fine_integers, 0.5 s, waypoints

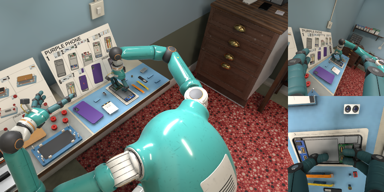R 528 -126 12, -9 -1 -100, 100 -1 -9, 30, tips 0 -25 130, 12 22 129, -12 22 129. L 447 269 290, 42 -91 -7, -85 -42 31, 126, tips 0 75 145, 12 -74 147, -12 -74 147. Base. Camera -226 504 967, 47 -52 -72, -71 -70 4
52754,-12645,1171,-21885,-21760,1088,2958,0,-2482,12976,1151,2189,12882,-1152,2184,12908,44657,26872,29009,16531,-7208,12594,12610,0,7515,14544,1151,-7409,14653,-1152,-7409,14653,0,0,0

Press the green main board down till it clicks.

52569,-12614,-187,-21747,-21723,1403,3607,0,-2550,12976,1151,2796,13511,-1152,2910,13470,44787,26893,28992,16535,-7204,12588,12610,0,7516,14543,1152,-7410,14652,-1152,-7410,14652,-12,10,1
